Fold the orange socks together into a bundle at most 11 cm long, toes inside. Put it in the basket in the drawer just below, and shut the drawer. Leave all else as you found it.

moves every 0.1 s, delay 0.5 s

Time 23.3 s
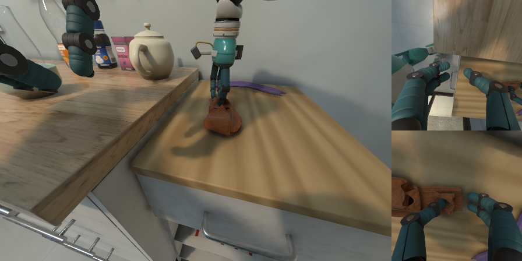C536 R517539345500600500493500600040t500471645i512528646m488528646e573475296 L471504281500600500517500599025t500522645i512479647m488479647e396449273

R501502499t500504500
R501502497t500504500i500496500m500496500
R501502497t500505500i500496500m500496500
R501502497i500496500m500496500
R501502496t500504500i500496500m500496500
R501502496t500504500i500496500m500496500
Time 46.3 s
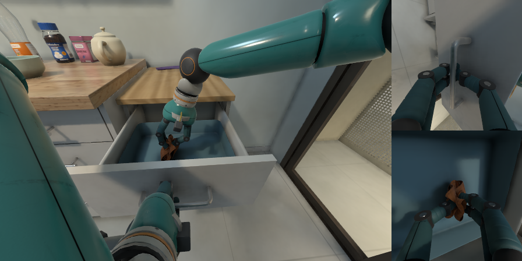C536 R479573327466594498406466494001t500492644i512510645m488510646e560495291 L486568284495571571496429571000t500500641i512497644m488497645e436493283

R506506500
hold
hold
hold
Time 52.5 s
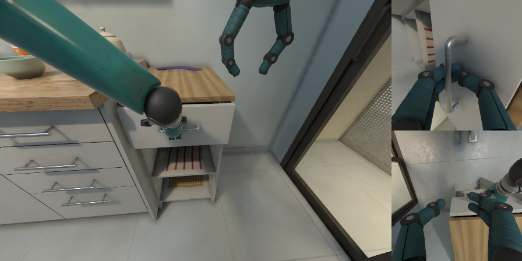C536 R525513320500600500400500494043t500469645i512529647m488529647e594452290 L482567350495570571496429570000t500498641i512498644m488498644e433476287

hold
L500499499
hold
hold
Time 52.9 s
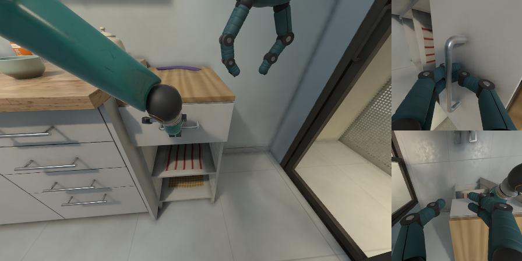C536 R525513320500600500400500494043t500469645i512529647m488529647e594452289 L482567354495570571496429570000t500498641i512498644m488498644e434476287

L500499495t500483489i500516491m500516491
L500499491t500496498i500505498m500505498
L501499490t500508503i500494502m500495502e499496500
L501499490t500517503i500486502m500486502e500495500
L501498491t500521502i500481501m500481501
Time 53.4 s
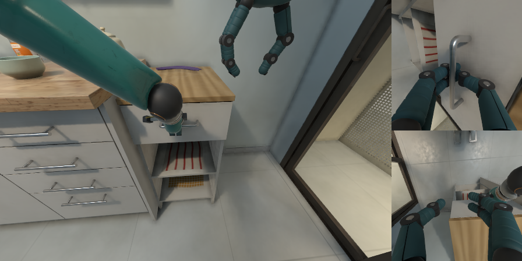C536 R525513320500600500400500494043t500469645i512529647m488529647e594452289 L482567354495571571495429570000t500498641i512499644m488499644e434476287

L500498494t500520501m500484501
Lt500512501
L500497498t500503500
L501491492
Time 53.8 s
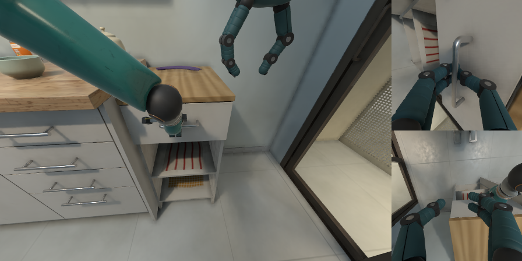C536 R525513320500600500400500494043t500469645i512529647m488529647e594452289 L482567352495570571495429570000t500504643i512496645m488496645e434476287

L501484485t500498500
R500499500 L499480481
L496478479t500499500
L486474475e480475498
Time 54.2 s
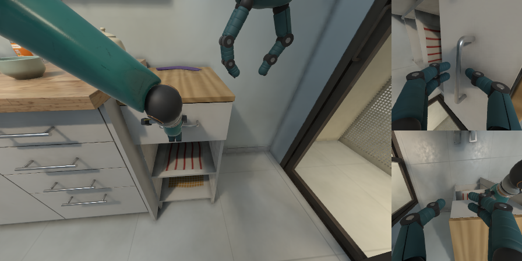C536 R525513320500600500400500494043t500469645i512529647m488529647e594453289 L482567349495571571495429571030t500526645i512479646m488479646e434475287

L476473472e473472496
L475476475e473476494
L480482481e478483494
L489489490e488490496
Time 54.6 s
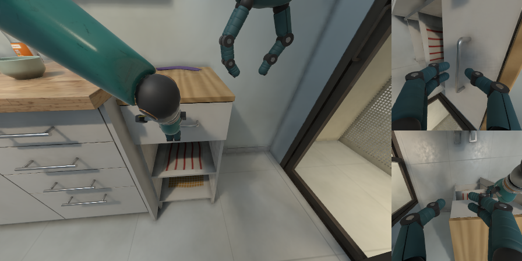C536 R525513320500600500400500494043t500469645i512529647m488529647e594452289 L482560343495571571495429571028t500524645i512479646m488478647e431470288

Le497497498
L500500500
hold
hold
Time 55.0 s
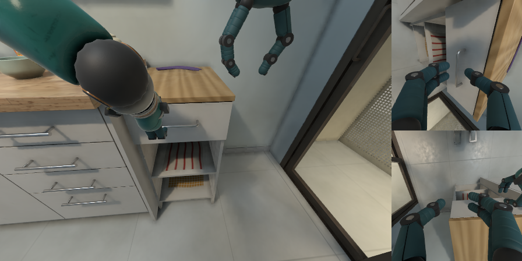C536 R525513320500600500400500494043t500469645i512529647m488529647e594452290 L472548331495571571495429571028t500524645i512479646m488478647e418458285

hold
hold
L500500500
hold
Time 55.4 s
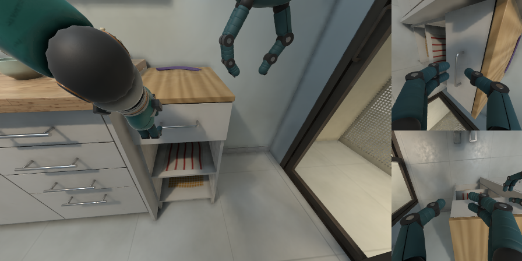C536 R525513320500600500400500494043t500469645i512529647m488529647e594452289 L471548330495571571495429571028t500524645i512479646m488478647e417458285

hold
hold
hold
hold
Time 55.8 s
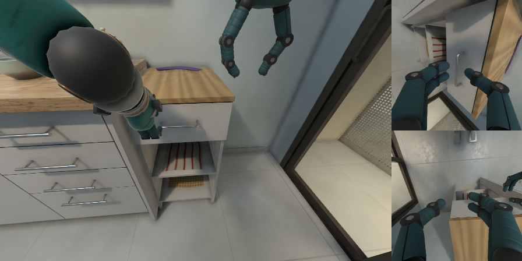C536 R525513320500600500400500494043t500469645i512529647m488529647e594453289 L471548330495571570495429571028t500524645i512479646m488478647e417458285

hold
hold
hold
hold
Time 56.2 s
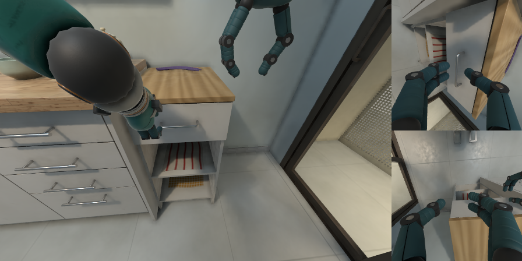C536 R525513320500600500400500494043t500469645i512529647m488529647e594453289 L471548330495571570495429571028t500524645i512479646m488478647e417458285

done
